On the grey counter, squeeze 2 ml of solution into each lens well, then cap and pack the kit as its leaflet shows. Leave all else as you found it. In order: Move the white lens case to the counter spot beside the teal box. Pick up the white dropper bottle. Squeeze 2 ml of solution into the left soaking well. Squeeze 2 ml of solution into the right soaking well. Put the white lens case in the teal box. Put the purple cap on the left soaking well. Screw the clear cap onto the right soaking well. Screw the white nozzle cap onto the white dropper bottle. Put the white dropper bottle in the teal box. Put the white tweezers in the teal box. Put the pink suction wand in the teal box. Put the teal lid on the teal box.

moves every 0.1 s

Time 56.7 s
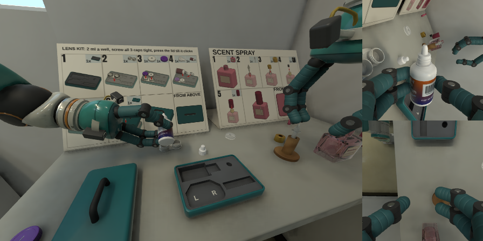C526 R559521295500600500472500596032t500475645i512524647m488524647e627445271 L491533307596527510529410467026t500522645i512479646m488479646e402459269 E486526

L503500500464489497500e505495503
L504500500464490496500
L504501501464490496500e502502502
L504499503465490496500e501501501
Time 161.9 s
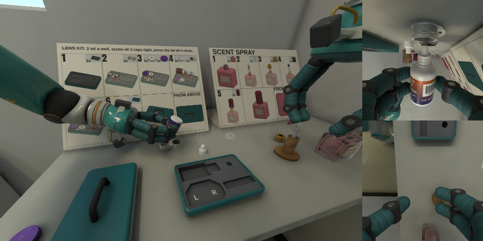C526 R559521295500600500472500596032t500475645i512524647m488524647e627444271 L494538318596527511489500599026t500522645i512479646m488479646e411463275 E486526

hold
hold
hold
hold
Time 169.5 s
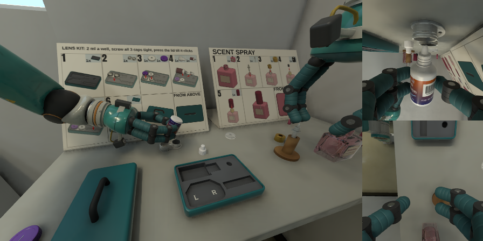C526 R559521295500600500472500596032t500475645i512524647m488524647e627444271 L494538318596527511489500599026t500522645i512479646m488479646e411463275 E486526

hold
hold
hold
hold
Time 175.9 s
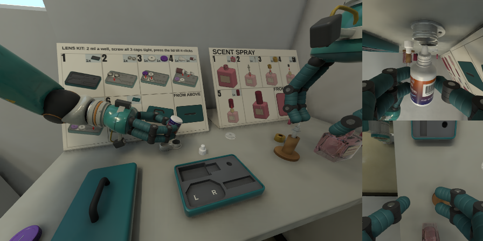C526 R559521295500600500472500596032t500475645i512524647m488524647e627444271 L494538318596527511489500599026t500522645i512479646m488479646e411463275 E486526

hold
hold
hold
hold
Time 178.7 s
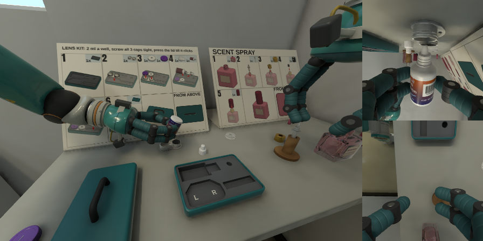C526 R559521295500600500472500596032t500475645i512524647m488524647e627444271 L494538318596527511489500599026t500522645i512479646m488479646e411463275 E486526

hold
hold
hold
hold
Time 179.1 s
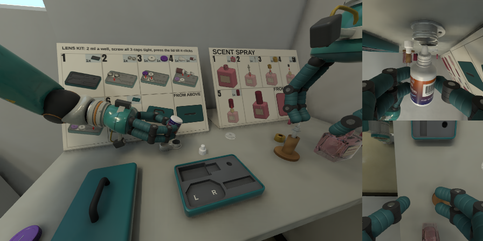C526 R559521295500600500472500596032t500475645i512524647m488524647e627444271 L494538318596527511489500599026t500522645i512479646m488479646e411463275 E486526

hold
hold
hold
hold
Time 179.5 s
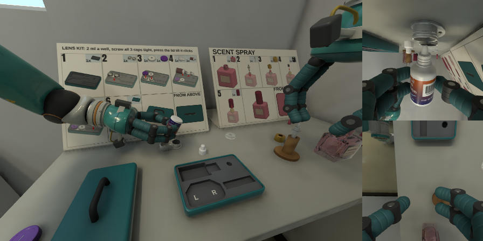C526 R559521295500600500472500596032t500475645i512524647m488524647e627444271 L494538318596527511489500599026t500522645i512479646m488479646e411463275 E486526

hold
hold
hold
hold
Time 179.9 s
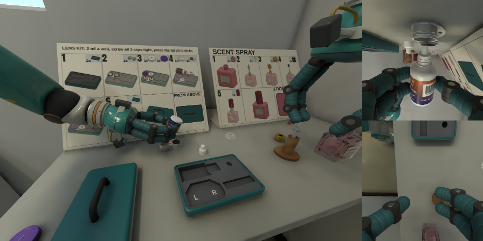C526 R559521295500600500472500596032t500475645i512524647m488524647e627444271 L494538318596527511489500599026t500522645i512479646m488479646e411463275 E486526

hold
hold
hold
hold
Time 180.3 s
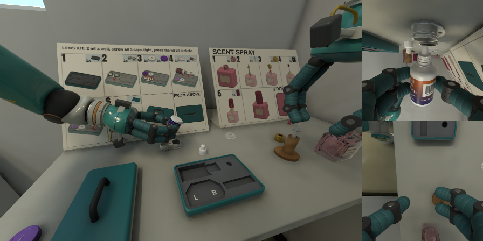C526 R559521295500600500472500596032t500475645i512524647m488524647e627444271 L494538318596527511489500599026t500522645i512479646m488479646e411463275 E486526

hold
hold
hold
hold
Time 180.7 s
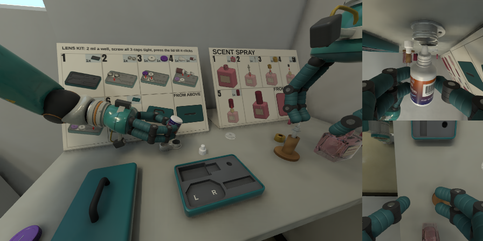C526 R559521295500600500472500596032t500475645i512524647m488524647e627444271 L494538318596527511489500599026t500522645i512479646m488479646e411463275 E486526

hold
Li500509497m500511496
hold
hold
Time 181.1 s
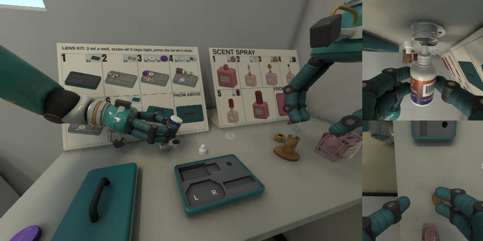C526 R559521295500600500472500596032t500475645i512524647m488524647e627444271 L494538318596527511489500599026t500522645i512479646m488479646e411463275 E486526

hold
hold
hold
hold
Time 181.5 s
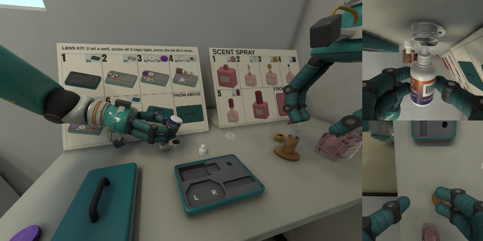C526 R559521295500600500472500596032t500475645i512524647m488524647e627444271 L494538318596527511489500599026t500522645i512479646m488479646e411463275 E486526

hold
hold
hold
hold
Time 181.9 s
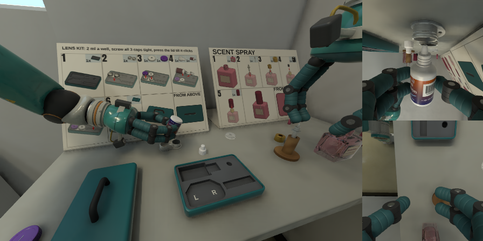C526 R559521295500600500472500596032t500475645i512524647m488524647e627444271 L494538318596527511489500599026t500522645i512479646m488479646e411463275 E486526

hold
hold
hold
hold
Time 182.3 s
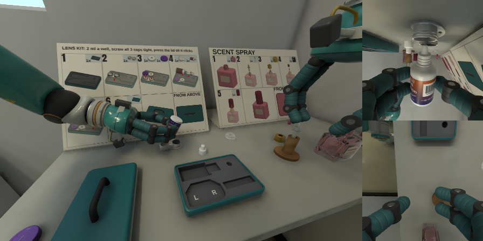C526 R559521295500600500472500596032t500475645i512524647m488524647e627444271 L494538318596527511489500599026t500522645i512479646m488479646e411463275 E486526

hold
hold
hold
hold
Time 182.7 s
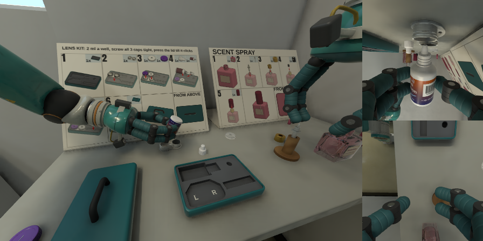C526 R559521295500600500472500596032t500475645i512524647m488524647e627444271 L494538318596527511489500599026t500522645i512479646m488479646e411463275 E486526

hold
hold
hold
hold
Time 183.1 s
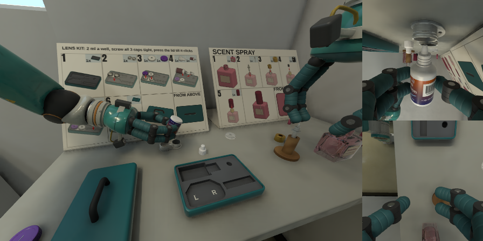C526 R559521295500600500472500596032t500475645i512524647m488524647e627444271 L494538318596527511489500599026t500522645i512479646m488479646e411463275 E486526

hold
hold
hold
hold
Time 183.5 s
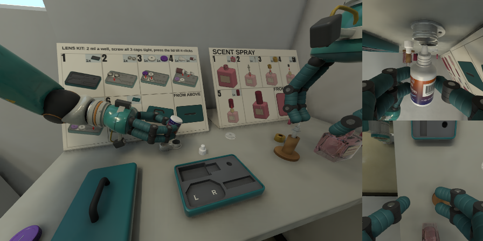C526 R559521295500600500472500596032t500475645i512524647m488524647e627444271 L494538318596527511489500599026t500522645i512479646m488479646e411463275 E486526

hold
hold
hold
hold
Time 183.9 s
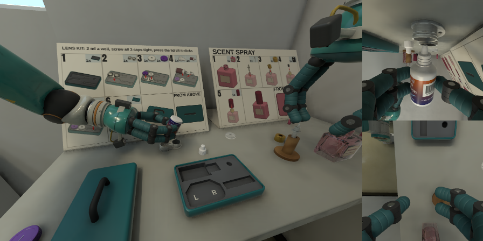C526 R559521295500600500472500596032t500475645i512524647m488524647e627444271 L494538318596527511489500599026t500522645i512479646m488479646e411463275 E486526

hold
hold
hold
hold
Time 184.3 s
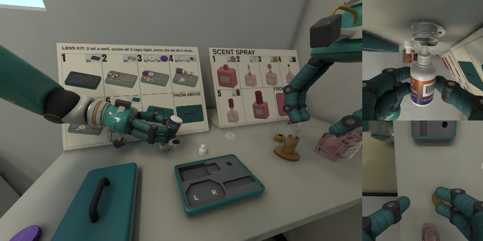C526 R559521295500600500472500596032t500475645i512524647m488524647e627444271 L494538318596527511489500599026t500522645i512479646m488479646e411463275 E486526

hold
hold
hold
hold
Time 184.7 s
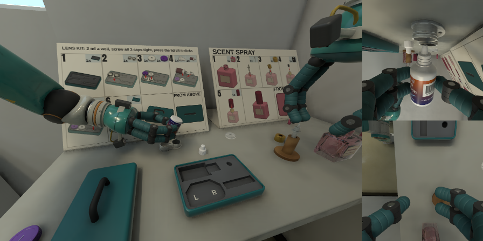C526 R559521295500600500472500596032t500475645i512524647m488524647e627444271 L494538318596527511489500599026t500522645i512479646m488479646e411463275 E486526

hold
hold
hold
hold
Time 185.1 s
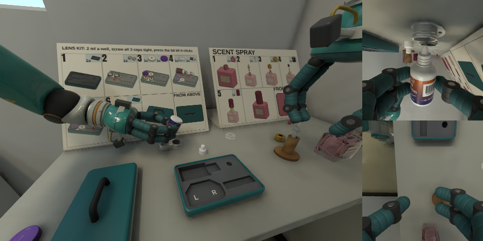C526 R559521295500600500472500596032t500475645i512524647m488524647e627444271 L494538318596527511489500599026t500522645i512479646m488479646e411463275 E486526

hold
hold
hold
hold
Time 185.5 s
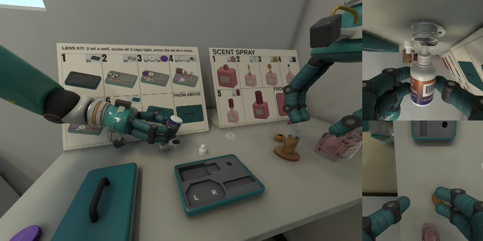C526 R559521295500600500472500596032t500475645i512524647m488524647e627444271 L494538318596527511489500599026t500522645i512479646m488479646e411463275 E486526

hold
hold
hold
hold
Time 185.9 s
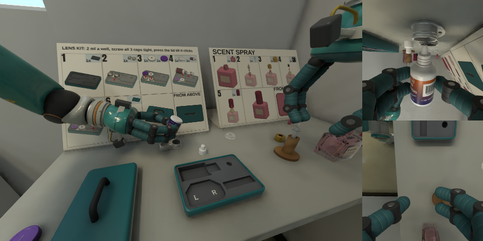C526 R559521295500600500472500596032t500475645i512524647m488524647e627444271 L494538318596527511489500599026t500522645i512479646m488479646e411463275 E486526

hold
hold
hold
hold
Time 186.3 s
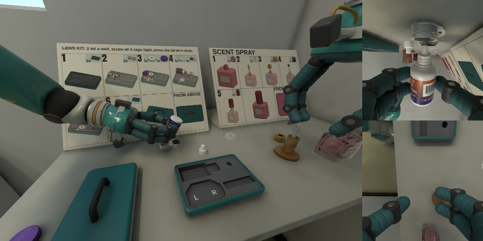C526 R559521295500600500472500596032t500475645i512524647m488524647e627444271 L494538318596527511489500599026t500522645i512479646m488479646e411463275 E486526

hold
hold
hold
hold
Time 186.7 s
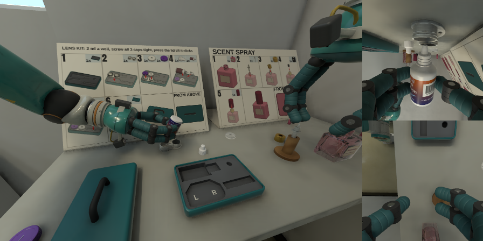C526 R559521295500600500472500596032t500475645i512524647m488524647e627444271 L494538318596527511489500599026t500522645i512479646m488479646e411463275 E486526

hold
hold
hold
hold
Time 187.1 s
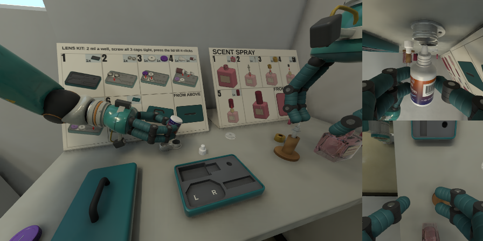C526 R559521295500600500472500596032t500475645i512524647m488524647e627444271 L494538318596527511489500599026t500522645i512479646m488479646e411463275 E486526

hold
hold
hold
hold
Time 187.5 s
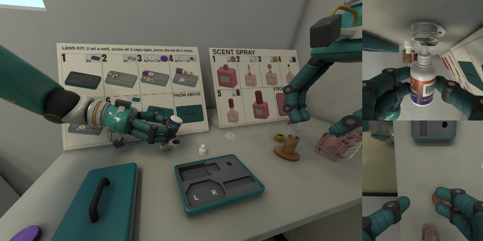C526 R559521295500600500472500596032t500475645i512524647m488524647e627444271 L494538318596527511489500599026t500522645i512479646m488479646e411463275 E486526

hold
hold
hold
Li500510497m500510497
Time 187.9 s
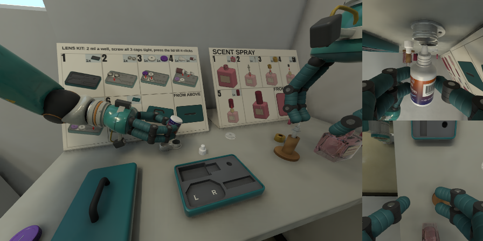C526 R559521295500600500472500596032t500475645i512524647m488524647e627444271 L494538318596527511489500599026t500522645i512479646m488479646e411463275 E486526

hold
hold
hold
hold
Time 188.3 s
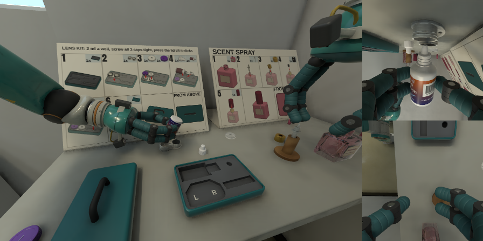C526 R559521295500600500472500596032t500475645i512524647m488524647e627444271 L494538318596527511489500599026t500522645i512479646m488479646e411463275 E486526

hold
hold
hold
hold
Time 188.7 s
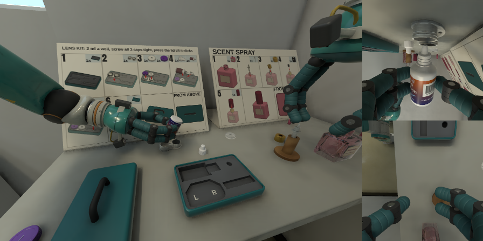C526 R559521295500600500472500596032t500475645i512524647m488524647e627444271 L494538318596527511489500599026t500522645i512479646m488479646e411463275 E486526

hold
hold
hold
hold
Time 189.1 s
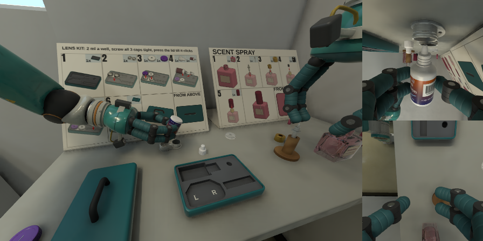C526 R559521295500600500472500596032t500475645i512524647m488524647e627444271 L494538318596527511489500599026t500522645i512479646m488479646e411463275 E486526

hold
hold
hold
hold
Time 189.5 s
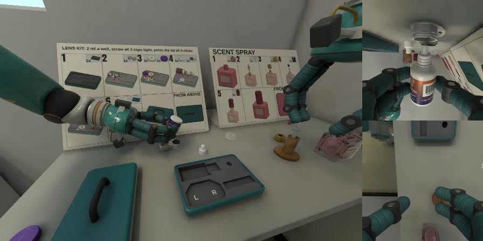C526 R559521295500600500472500596032t500475645i512524647m488524647e627444271 L494538318596527511489500599026t500522645i512479646m488479646e411463275 E486526

hold
hold
hold
hold
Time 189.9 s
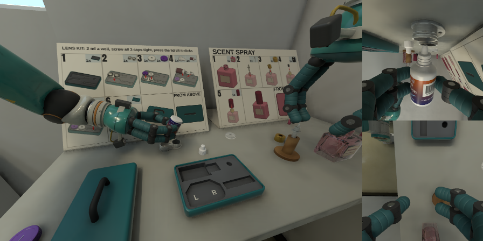C526 R559521295500600500472500596032t500475645i512524647m488524647e627444271 L494538318596527511489500599026t500522645i512479646m488479646e411463275 E486526

hold
hold
hold
hold
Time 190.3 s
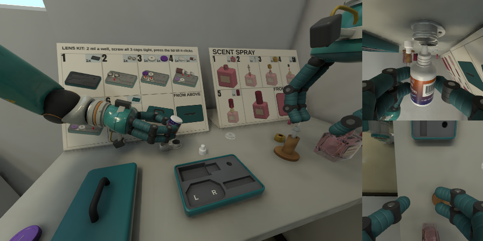C526 R559521295500600500472500596032t500475645i512524647m488524647e627444271 L494538318596527511489500599026t500522645i512479646m488479646e411463275 E486526

hold
hold
hold
hold
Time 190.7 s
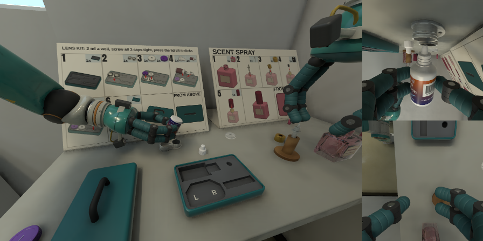C526 R559521295500600500472500596032t500475645i512524647m488524647e627444271 L494538318596527511489500599026t500522645i512479646m488479646e411463275 E486526

hold
hold
hold
hold
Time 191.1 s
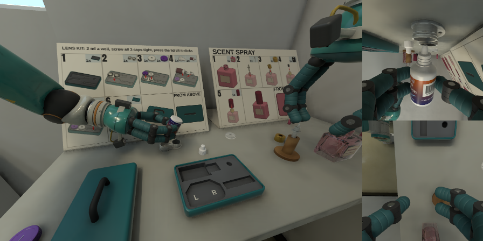C526 R559521295500600500472500596032t500475645i512524647m488524647e627444271 L494538318596527511489500599026t500522645i512479646m488479646e411463275 E486526

hold
hold
hold
hold
